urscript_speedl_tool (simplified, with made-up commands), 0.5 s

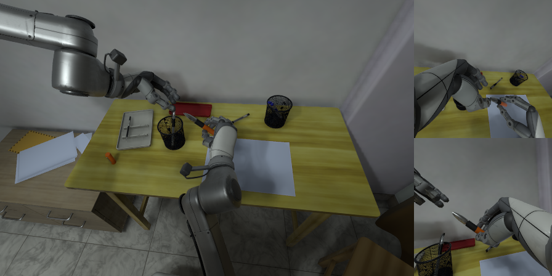R -22 470 418, -38 51 78, 54 -56 63, 9, tips 16 33 135, 25 59 135, 5 59 134, -12 69 132. L -118 380 437, 70 70 -12, 2 -19 -98, 30, tips 15 -27 134, 26 -74 135, 7 -74 135, -11 -43 71. Base. Camera 627, -4 78 62, 100 6 0

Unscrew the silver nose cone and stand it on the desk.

right: speedl(in_tool([-0.001, 0.000, 0.000, 0.00, 0.00, 0.00]), a=5)
right: rq_move(255)
right: set_thumb([0.000, 0.000, 0.000])
right: set_index([0.000, 0.000, 0.000])
right: set_middle([0.000, 0.000, 0.000])
right: set_ring([0.000, 0.000, 0.000])
left: speedl(in_tool([0.001, -0.001, 0.016, 0.00, 0.00, 0.00]), a=5)
left: rq_move(181)
left: set_thumb([0.000, 0.000, 0.000])
left: set_index([0.000, 0.000, 0.000])
left: set_middle([0.000, 0.000, 0.000])
left: set_ring([0.000, 0.000, 0.000])
set_base([0.000, 0.000, 0.000])
